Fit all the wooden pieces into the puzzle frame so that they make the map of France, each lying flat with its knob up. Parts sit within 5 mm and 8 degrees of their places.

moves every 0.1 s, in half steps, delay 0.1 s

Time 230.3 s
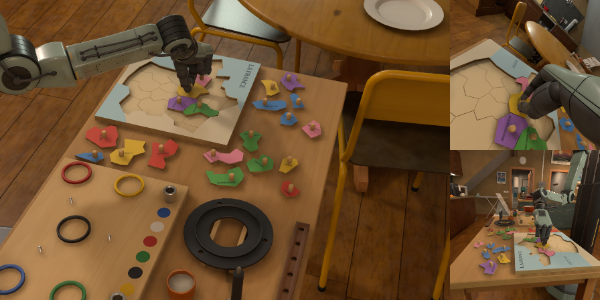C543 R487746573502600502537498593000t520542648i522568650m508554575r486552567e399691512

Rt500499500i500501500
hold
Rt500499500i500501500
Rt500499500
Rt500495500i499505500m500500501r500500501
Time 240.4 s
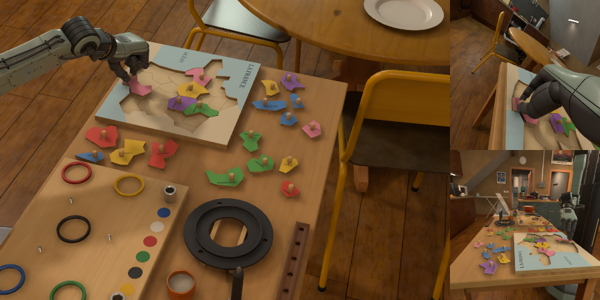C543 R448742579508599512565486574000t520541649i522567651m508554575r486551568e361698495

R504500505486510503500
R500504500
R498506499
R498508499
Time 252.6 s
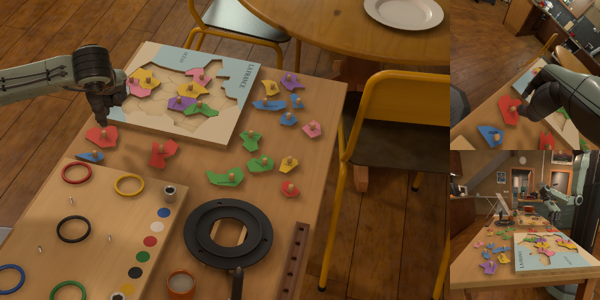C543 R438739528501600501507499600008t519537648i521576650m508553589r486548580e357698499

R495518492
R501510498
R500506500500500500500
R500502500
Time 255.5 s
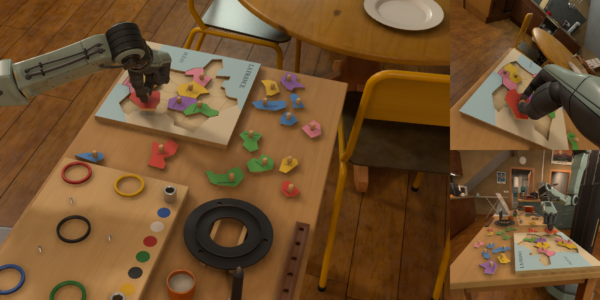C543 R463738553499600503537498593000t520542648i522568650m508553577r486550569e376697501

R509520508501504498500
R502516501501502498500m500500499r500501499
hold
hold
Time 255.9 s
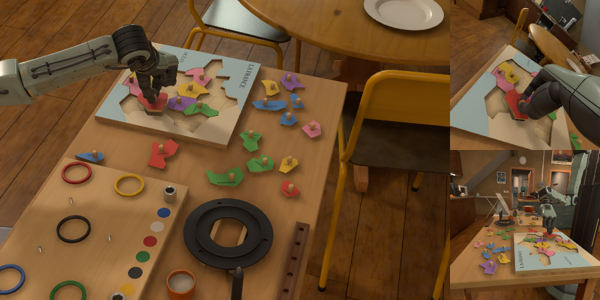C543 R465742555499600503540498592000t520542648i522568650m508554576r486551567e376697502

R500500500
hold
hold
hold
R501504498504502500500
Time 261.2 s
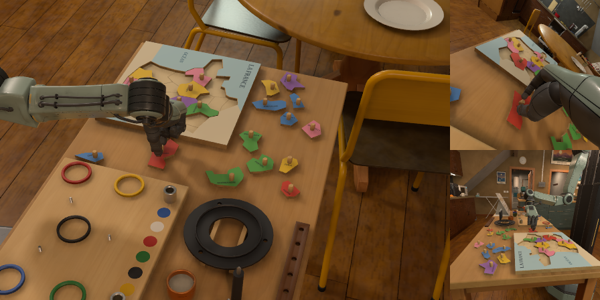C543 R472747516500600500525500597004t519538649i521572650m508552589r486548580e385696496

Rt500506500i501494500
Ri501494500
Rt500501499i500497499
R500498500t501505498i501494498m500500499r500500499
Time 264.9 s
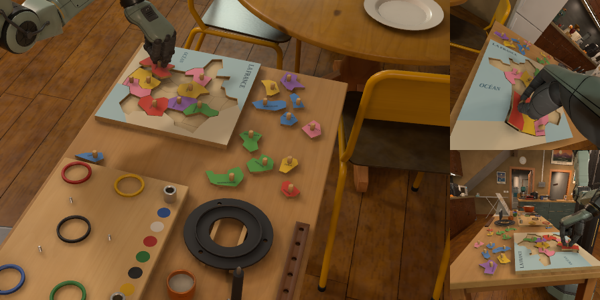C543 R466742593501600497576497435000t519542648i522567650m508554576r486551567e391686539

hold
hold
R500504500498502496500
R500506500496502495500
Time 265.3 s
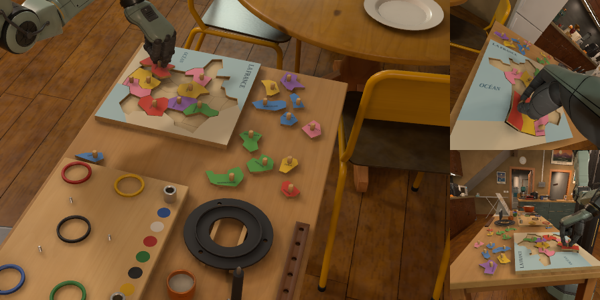C543 R466742592502600497576497435000t520542648i522567650m508554576r486551567e391685539

R500508500
R500510500
R500510500
R500510500
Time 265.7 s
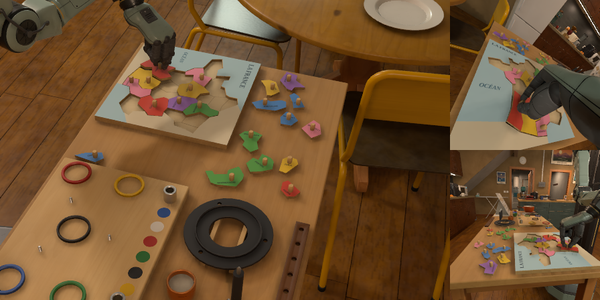C543 R466744592503600496576495435000t520542648i522567650m508554576r486551567e391685540

R500508500
R500508500
hold
hold
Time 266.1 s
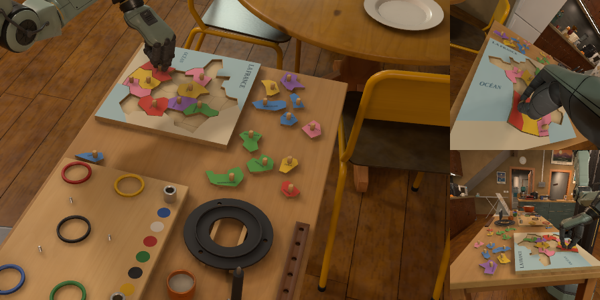C543 R466746592503600496576495435000t520542648i522567650m508554576r486551567e391685540

hold
hold
Rt500508498i501491497
Rt500505499i501494498
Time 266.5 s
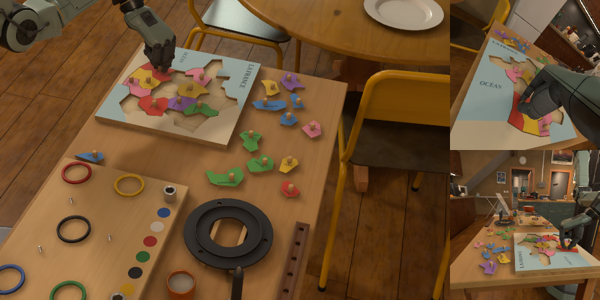C543 R466746592503600496576495435000t520542648i522567650m508554576r486551567e391685540

Rt500504499i501495498m500500502r500500502
Rm500500503r500499503
Rt500504499i500497499r500499502
Rt500501500i500499500m500500499r500500499
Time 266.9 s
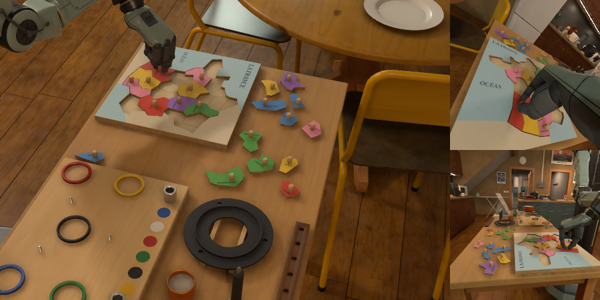C543 R467746592503600496576495435000t520541649i522568650m508553578r486551569e391685540

Rt500499500i500500501m500500498r500501498
R500500500500498500500i500500499m500500498r500501498
Rt500499500i500500499
Rt500499500i500501500
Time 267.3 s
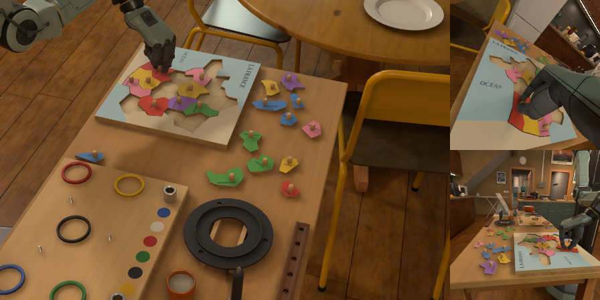C543 R467746592503600496576495435002t520540649i522568650m509554577r486552568e391685540

Rt500497500i499504500
Rt500494500i499507500m500500502r500498503
Rt500493500m500500505r500499506
Rm500499505r500499506
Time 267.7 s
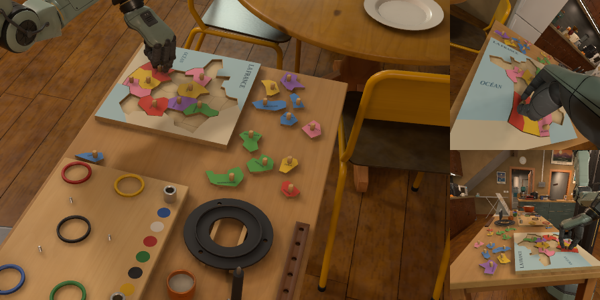C543 R467746592503600496576495435009t519536649i521574650m509553578r486550569e391685539

R500496500m499499508r500499507
R500486500r500499506
R502472497500498500500t500502500m500500506r500499504
R512462484502488501500t500504500m500500503r500499502
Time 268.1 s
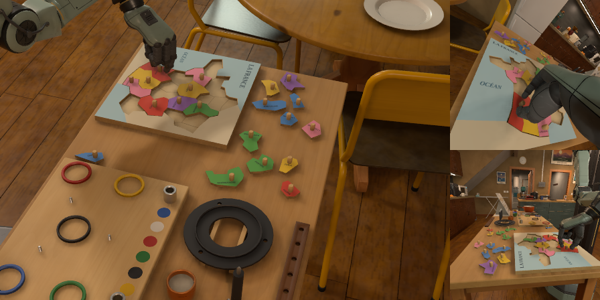C543 R467744593503600496576495436013t519532649i521576650m508552586r486549578e391686539

R531460467503476502500m500500502
R556472443504466505500
R573488423503458507500
R581498414502452504500
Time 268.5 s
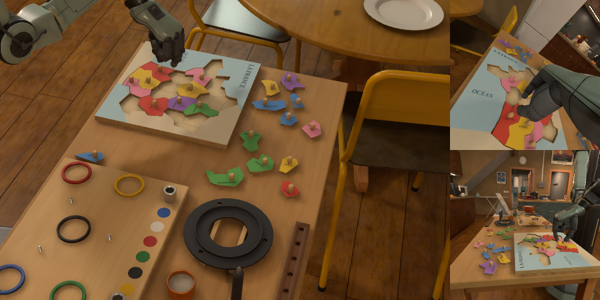C543 R475737583501600498588499453009t519536649i521576650m508552589r486548579e391690528

R582500413502450501500
R581500414501452498500
R579500418501456498500
R575500420501458498500
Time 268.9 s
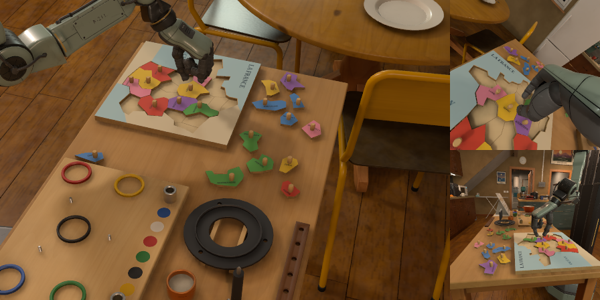C543 R493736564499600499599501488009t519536649i521576650m508552589r486548579e393692516

R575500424501458498500
R571500427501458498500
R568500427501460498500
R566500431501462498500
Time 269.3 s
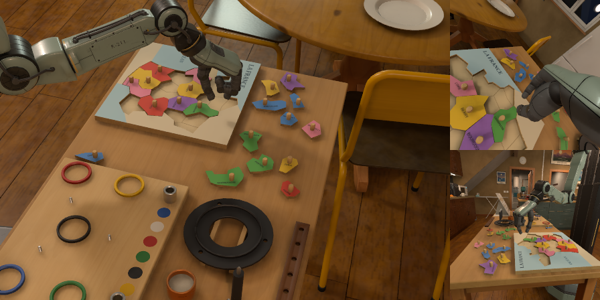C543 R510736548499600499598501521009t519536649i521576650m508552589r486548579e402690510

R562502437501464498500
R553506446501470498500
R543510456500476500500
R527516470500480500500
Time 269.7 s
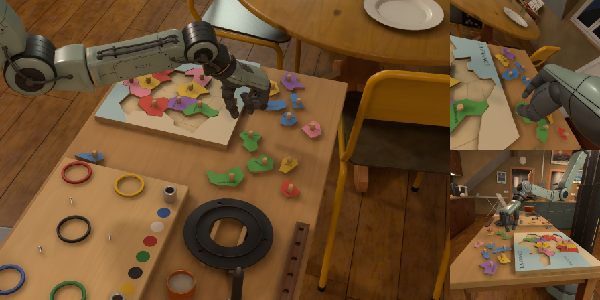C543 R522737535500600500589500545009t519536649i521576650m508552589r486548579e414685505

R516520482499486497500
R507520493
R499514497500498500500
R498506499
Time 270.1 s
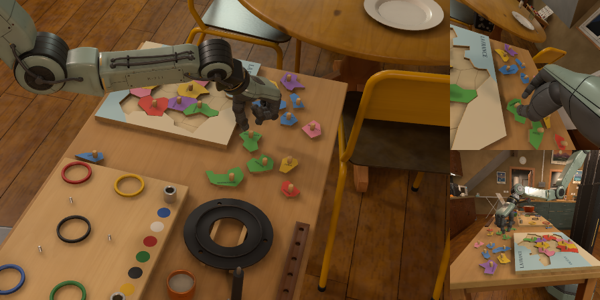C543 R526742531500600500585500553009t519536649i521576650m508552589r486548579e417683503

R500502500
hold
hold
hold
R499508502
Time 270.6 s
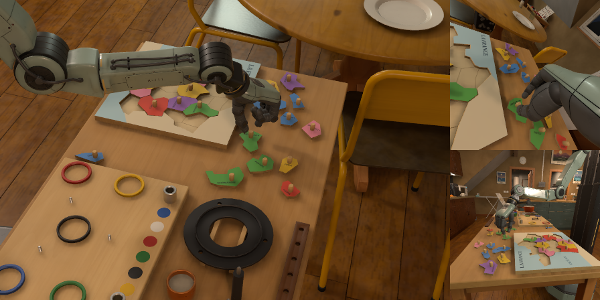C543 R526742531500600500585500553009t519536649i521576650m508552589r486548579e417683503

R500518500
R500522500
R502518501t500501500i500498500
R500514500t500504500i501495500
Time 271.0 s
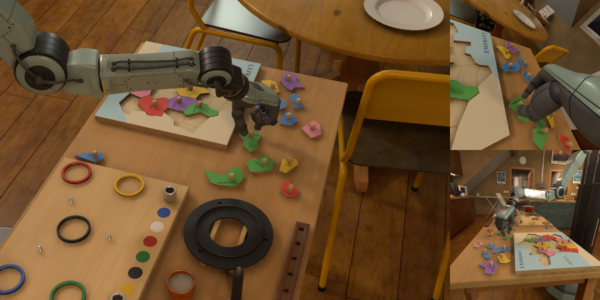C543 R526746531500600500585500553009t519536649i521576650m508552589r486548579e417683503

R500508500t500504500i501495500
R500504500t500504500i501494500
Rt500504500i500495500
Rt500504500i500495500
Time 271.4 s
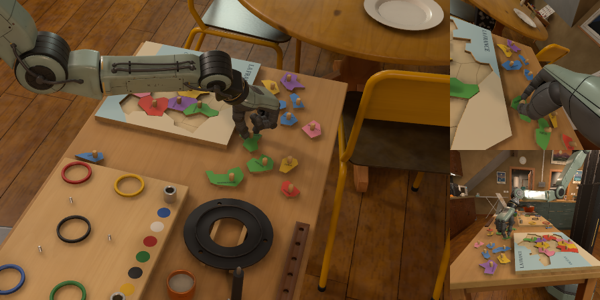C543 R526748531500600500585500553001t520541649i522570651m508552589r486548579e417683503

Rt500501499i500497499
R500498500t500505498i501494498m500500499r500500499
R500486500t501509497i502491496m500500496r500500496
R497472501500498500500t501510497
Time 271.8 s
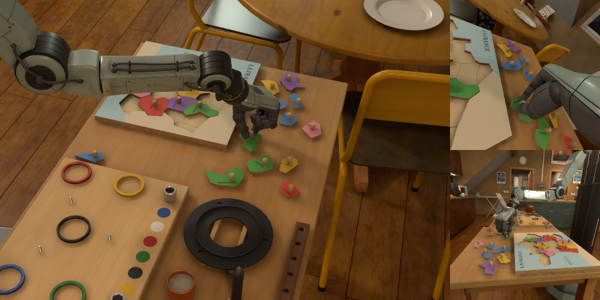C543 R526747531500600500585500553000t519541648i522568650m508552588r486548579e417683503

R485456509501484498500i501491497m500500496r500500496
R467450522501468498500t501510497m500500496r500500497
R439464539501452498500m500500496r500501497
R411482557501438498500m500500496r500501497
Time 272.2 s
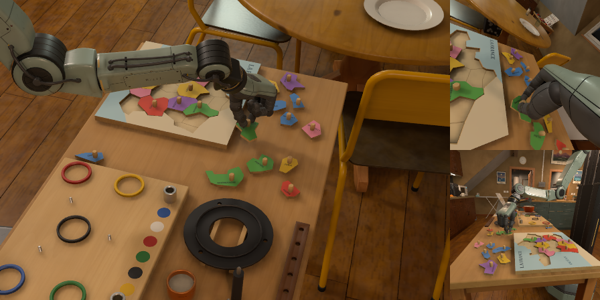C543 R521738535502600501575498567000t519542648i522568650m508552583r486548573e414685503

R397494567501434498500m500500496r500501497
R394498569502432501500m500500496r500501497
R392502571501430503500
R395502568501432503500m500501498r500501498
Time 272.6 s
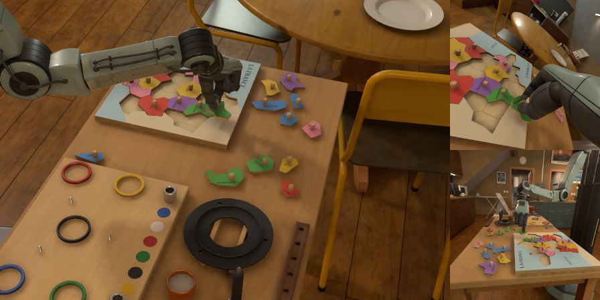C543 R498736549503600502533498594000t519542648i522568650m508553578r486550570e406689505

R398502565502434501500
R404502564502438501500m500501499r500502498
R417504556501446503500
R431508544501454503500
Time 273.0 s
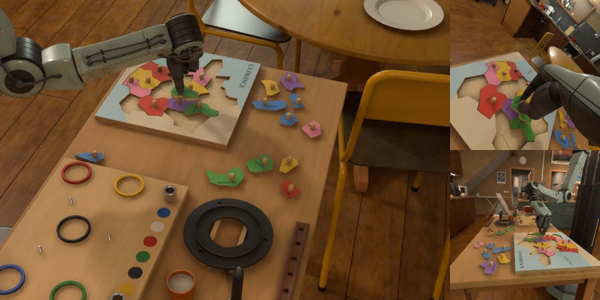C543 R476737563503600503486498599000t519542648i522568650m508554576r486552567e402690510

R453516529501466503500
R472524518501478503500
R487522509502488501500
R496516502
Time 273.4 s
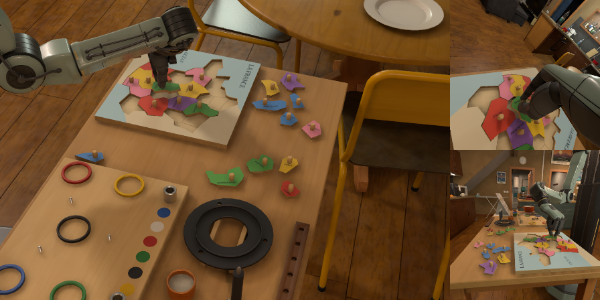C543 R467741569501600503464498593000t519542648i522568650m508554576r486552567e402690512

R500508500
hold
hold
hold
hold
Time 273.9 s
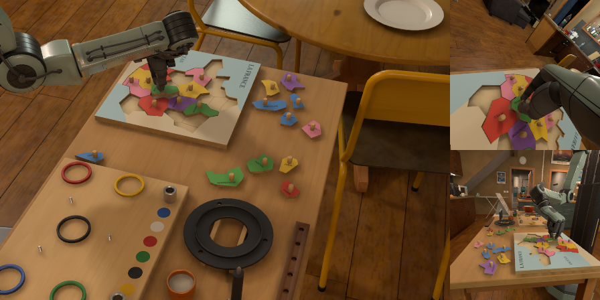C543 R467742569501600504463497593000t519542648i522568650m508554576r486552567e402690512

R499502502
R497506501503498499500
R498510499
R500510500
R500508500
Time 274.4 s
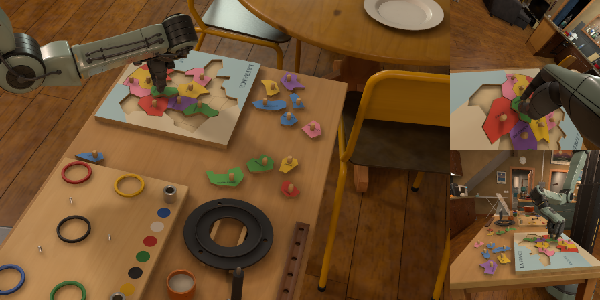C543 R467744569501600505462496593000t519542648i522568650m508554576r486552567e402690512

R500510500
R500510500
R500506500
hold
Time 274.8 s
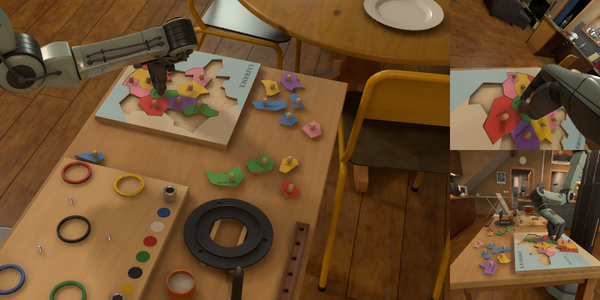C543 R467746569501600505462496592000t519542648i522568650m508554576r486552567e402690512

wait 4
Rt501505499i501495499
R500500500500498500500t500499500i500499500
Ri500501500
hold
Rt500499500i500501500
Ri500501500
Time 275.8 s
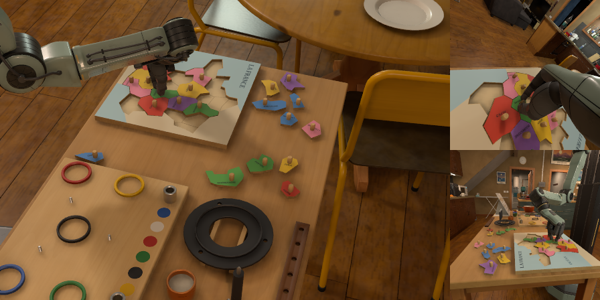C543 R467746569501600505461496592003t519540648i522570650m508554576r486552567e402690512

Rt500496500i499505500
hold
Ri499505500m500500502r500498504
R500498500m500500505r500497507
R500488500m500499505r500497508
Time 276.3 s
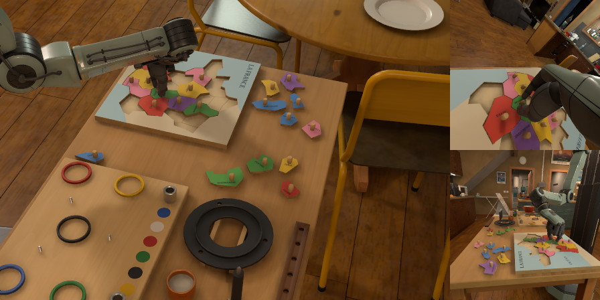C543 R467746569501600505461496592009t519537648i521575650m508554578r486550571e402690512

R501476498m500499508r500499507
R508466488497504501500m500500505r500499505
R517460473497508501500m500502504r500500503
R532468447496512500500m500500503r500500502
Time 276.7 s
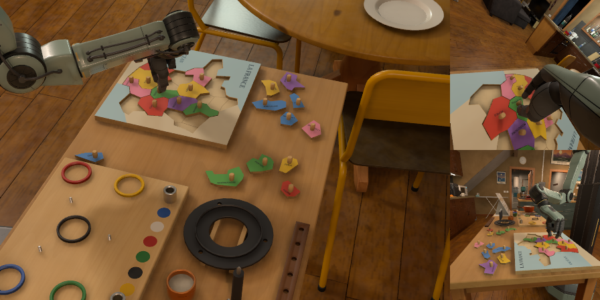C543 R469739567501600504464497593009t519536648i521576650m508553586r486548578e402690511

R548484422496514500500m500500502
R558494406497516501500m500500502
R563498402497518501500m500500502
R563500402497518501500
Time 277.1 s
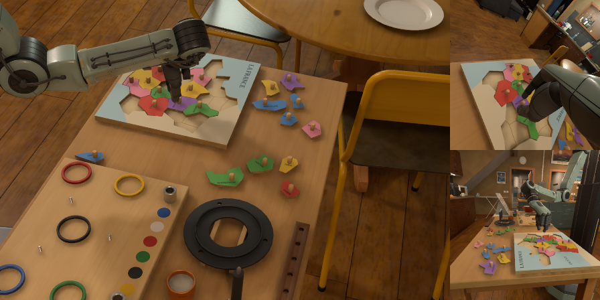C543 R481736547502600501476499597009t519536648i521576650m508553589r486548580e408688505

R561502401497518501500
R561500401497518501500
R561500401497518501500
R561500401498518499500
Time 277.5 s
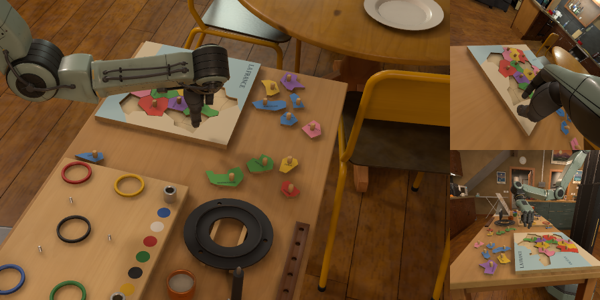C543 R495736525501600500490500599009t519536648i521576650m508553589r486548580e417683497

R563500402500518500500
R559498407500518500500
R552500415497516501500
R544506428497514501500
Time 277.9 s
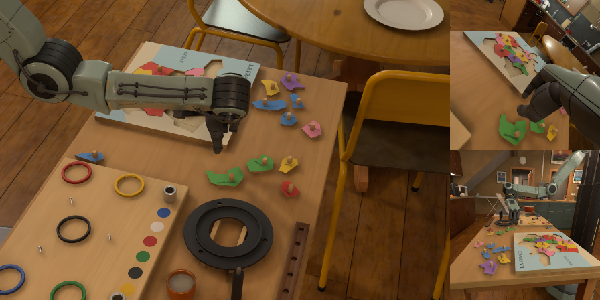C543 R508737504500600501504499600009t519536648i521576650m508553589r486548580e427675488

R536510444498512499500
R524516463498508499500
R513520480498506499500
R505518492
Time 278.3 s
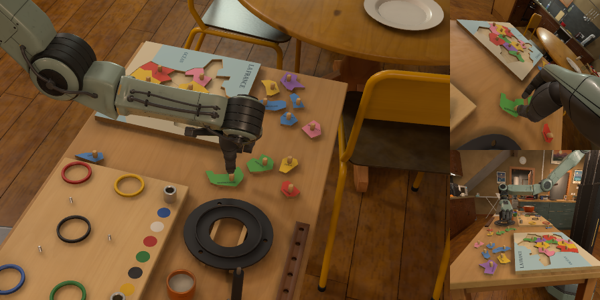C543 R514740495499600500511500599009t519536648i521576650m508553589r486548580e433670483

R501514498
R500508500
hold
hold
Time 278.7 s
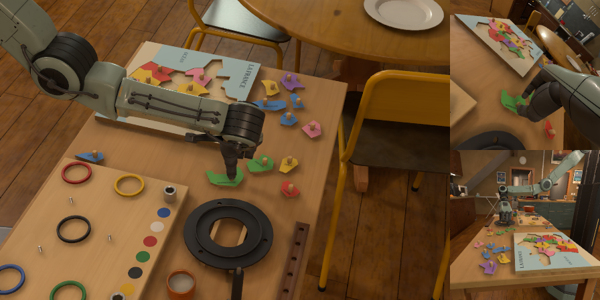C543 R514742494500600500511500599009t519536648i521576650m508553589r486548580e433670483

hold
hold
R500508500
R502518501
R502520501
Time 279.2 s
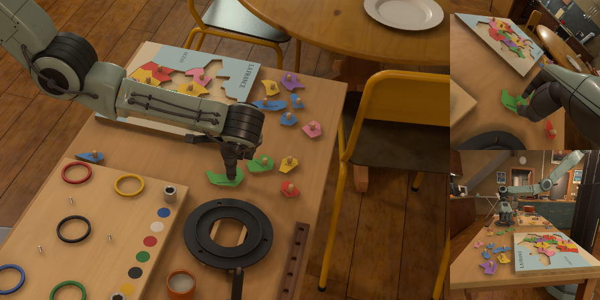C543 R514744495500600500511500599009t519536648i521576650m508553589r486548580e434669482

R500518500i500497500
R500514500t501504501i501494500
R500510500i501494500
Rt500504500i501494500
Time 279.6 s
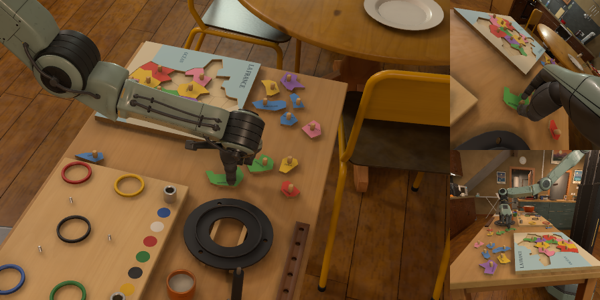C543 R514747495500600500511500599005t519538649i521572651m508553589r486548580e435668482

Rt500506500i501494500
hold
Rt500504498i500496498
R500498500t501507497i501492497m500499497r500500497
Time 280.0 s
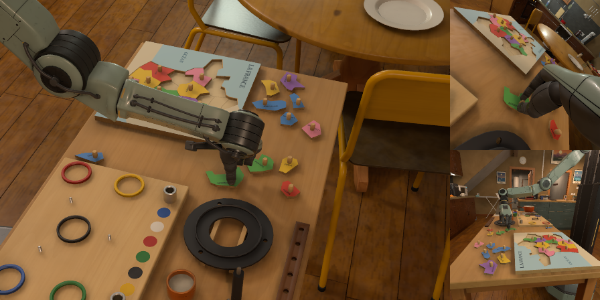C543 R514747495500600500511500599000t519541649i522568651m508553589r486548580e435668482

R500488500t501511496i502489496m500499496r500500496
R500474500t501510497
R501466503500510500500t501510497m500500496r500500497
R498464511503520499500i501489496m500500496r500500497
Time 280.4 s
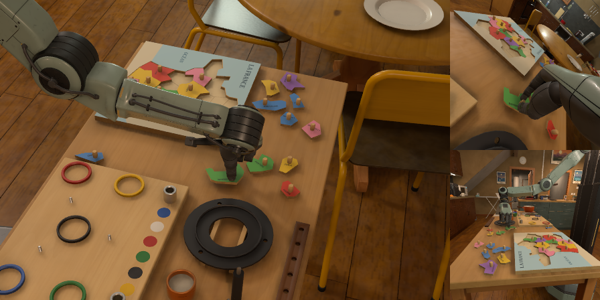C543 R514742495500600500514500599000t519542648i522568651m508552585r486549575e432671483

R495470530503528499500m500500496r500500497
R494474546502536501500m500500496r500501497
R489482565502544501500m500500496r500501497
R487492580503552499500
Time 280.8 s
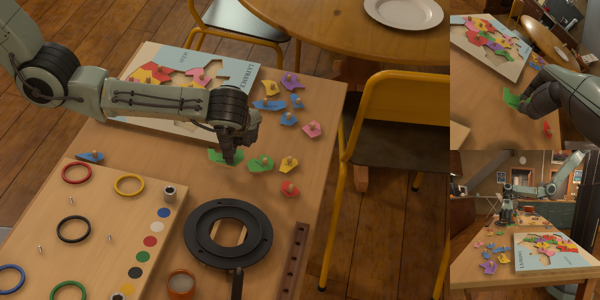C543 R512737505500600501540499592000t519542648i522567650m508552579r486549571e420681489

R487498587503558499500m500501497r500501497
R487498587503556499500
R486500584501554498500
R487502582500552500500t502510497m500501499r500501499
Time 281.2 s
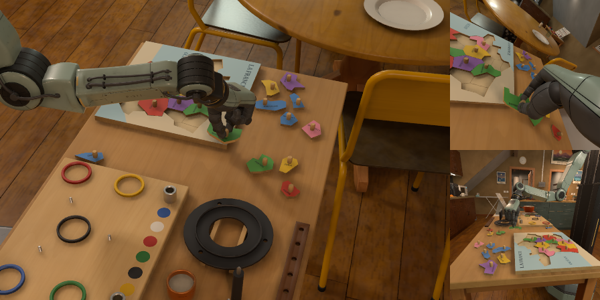C543 R509736524501600502575498566000t519542648i522567650m508553576r486550568e404690498

R488500578503550499500
R488500573501546498500
R491500570501546498500
R491500570503546499500
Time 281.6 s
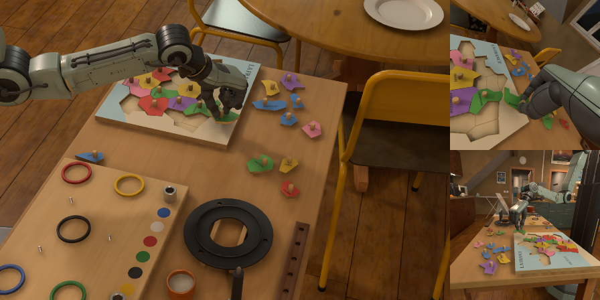C543 R507736540502600502594497535000t520542648i522567650m508554576r486551568e396693505

R491500570502544501500
R489500569500544500500
R491500570500546500500
R490500572502546501500
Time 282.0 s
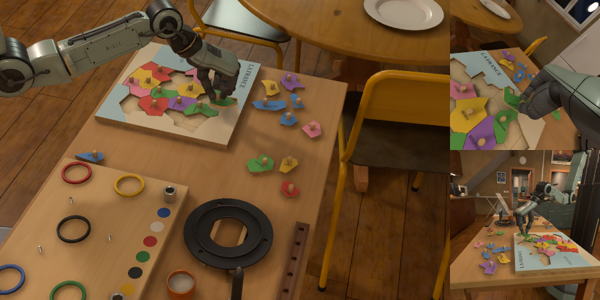C543 R505736554502600502600498505000t520542648i522567650m508554576r486551568e395692511

R490500572501546498500
R490502572500546500500
R491504566502542501500
R493508555500536500500
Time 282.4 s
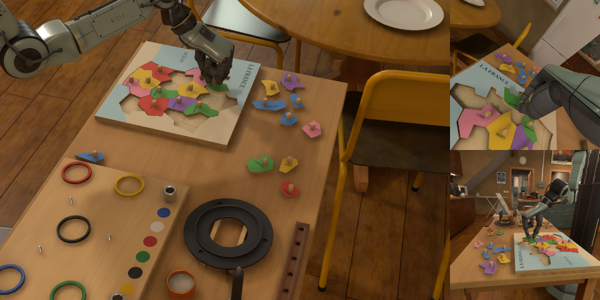C543 R503737571503600502594498466000t520542648i522567650m508554576r486551568e401687525

R494514539500528500500
R496518521500520500500
R498518511500510500500
R501514503
